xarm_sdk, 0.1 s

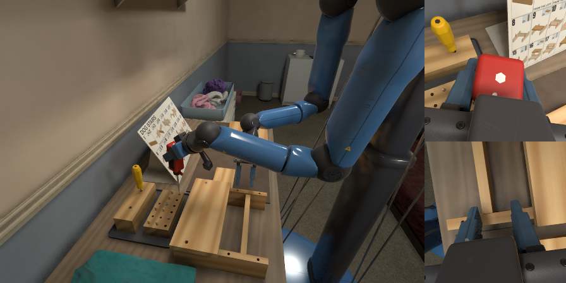R 321 70 129, -1 52 -85, 100 1 0, 40. L 584 96 241, 67 -38 -64, -50 -87 -1, 46. Base. Camera 325 693 681, 16 -84 -52, -98 -19 0
right.set_servo_cartesian([321.2, 69.8, 128.9, -179.7, -31.5, 90.2])
right.set_gripper_position(358)
left.set_servo_cartesian([584.2, 95.7, 241.0, -179.3, -50.1, -30.5])
left.set_gripper_position(416)
base.move(0.0, 0.0, 0.0)

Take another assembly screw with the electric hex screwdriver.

right.set_servo_cartesian([321.3, 69.9, 128.4, -179.7, -31.5, 90.2])
left.set_servo_cartesian([584.0, 95.7, 241.1, -179.4, -50.1, -30.5])
left.set_gripper_position(328)
base.move(0.2, 0.0, 0.0)
